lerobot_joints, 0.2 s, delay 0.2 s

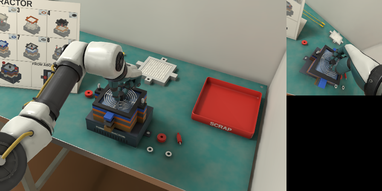R joints -1 46 100 41 -60 9, 452 -452 134, 0 0 -100, 100 -1 0, 16, tips 15 31 125, 24 61 126, 6 62 125, -10 40 66, -22 39 59. Torso joints 451. Base. Camera -125 -735 733, 68 25 -69, 39 -92 6
{"j1.pos": -1.0, "j2.pos": 46.0, "j3.pos": 100.3, "j4.pos": 40.7, "j5.pos": -59.5, "j6.pos": 9.0, "grip.pos": 17, "thumb_x.pos": 14.9, "thumb_y.pos": 30.6, "thumb_z.pos": 124.6, "index_x.pos": 24.1, "index_y.pos": 61.3, "index_z.pos": 125.8, "middle_x.pos": 6.3, "middle_y.pos": 62.3, "middle_z.pos": 125.4, "ring_x.pos": -10.1, "ring_y.pos": 40.4, "ring_z.pos": 65.9, "little_x.pos": -21.6, "little_y.pos": 38.8, "little_z.pos": 59.3, "t1.pos": 450.8, "forward.pos": 0.0, "left.pos": 0.0, "turn_left.pos": 0.0}

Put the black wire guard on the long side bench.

{"j1.pos": -1.4, "j2.pos": 47.7, "j3.pos": 101.9, "j4.pos": 41.6, "j5.pos": -60.1, "j6.pos": 10.5, "grip.pos": 0, "thumb_x.pos": 16.0, "thumb_y.pos": 43.6, "thumb_z.pos": 121.1, "index_x.pos": 23.1, "index_y.pos": 57.2, "index_z.pos": 123.8, "middle_x.pos": 6.3, "middle_y.pos": 57.4, "middle_z.pos": 123.4, "ring_x.pos": -10.1, "ring_y.pos": 40.3, "ring_z.pos": 61.0, "little_x.pos": -20.3, "little_y.pos": 39.4, "little_z.pos": 55.2, "t1.pos": 450.7, "forward.pos": 0.0, "left.pos": -0.1, "turn_left.pos": 0.0}
